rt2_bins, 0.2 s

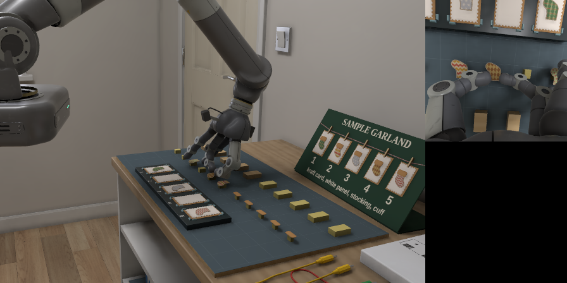R 520 156 25, -36 -9 -93, -31 95 3, 13, tips 0 -21 158, 30 116 164, 0 16 160, -30 116 164. Base. Camera 334 -977 427, 15 95 -26, 99 -15 2

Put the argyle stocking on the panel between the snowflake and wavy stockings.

0 128 128 128 128 128 128 255 128 128 128 128 124 130 128 128 128 128 124 130 128 128 128
